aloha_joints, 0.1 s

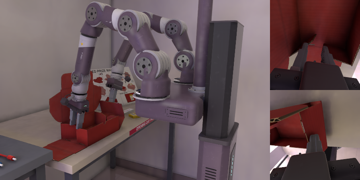R joints -1 23 39 88 35 36 -29, 443 -109 132, -1 34 -94, 0 -94 -34, 0. L joints -4 30 33 100 5 6 -100, 448 160 79, 18 -2 -98, -97 15 -18, 36. Torso joints 726. Base. Camera -293 926 435, 49 -85 -18, -87 -50 2
[-0.066, 0.522, 0.579, 1.748, 0.087, 0.110, -1.743, 0.38, -0.014, 0.394, 0.689, 1.533, 0.617, 0.621, -0.513, 0.00, 0.726, 0.000, 0.000, 0.000]

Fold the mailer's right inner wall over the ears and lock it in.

[-0.065, 0.538, 0.582, 1.738, 0.093, 0.119, -1.747, 0.39, -0.027, 0.393, 0.685, 1.532, 0.617, 0.622, -0.499, 0.00, 0.726, 0.000, 0.000, 0.000]
